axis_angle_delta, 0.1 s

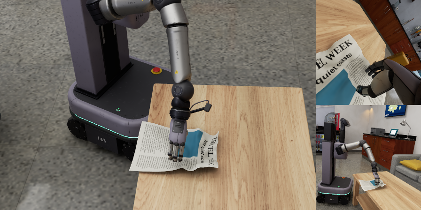R 516 -407 470, -5 -4 -100, 37 -93 2, 40, tips 12 13 104, 17 66 105, 4 66 105, -11 66 102. Camera 1108 -1379 1699, -42 61 -67, 85 53 -5

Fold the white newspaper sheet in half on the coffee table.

position: 0.0 0.0 -0.4; rotation: 0.58 0.41 -0.71 0.4; gripper: 4.0; thumb: 0.0 0.0 0.0; index: 0.1 0.0 0.0; middle: 0.0 0.0 0.0; ring: 0.0 0.0 0.0
